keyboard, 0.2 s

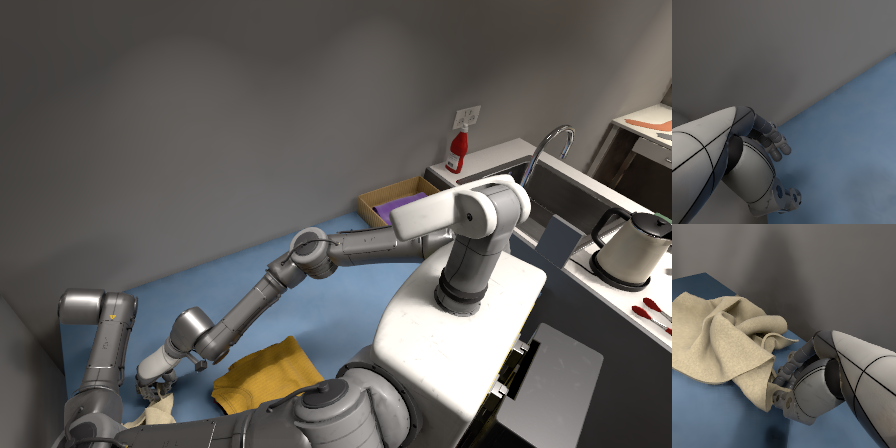R -401 1036 497, -6 100 -3, -89 -6 -45, 1, tips 18 46 131, 26 64 135, 7 63 134, -11 59 132. L -548 917 618, 0 100 0, 59 0 -81, 45, tips 14 -20 134, 25 -81 136, 7 -81 135, -12 -82 132. Base. Camera 1081, 4 66 75, 100 -5 0

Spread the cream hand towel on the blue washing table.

R> d1 r15 w18 l1 x1
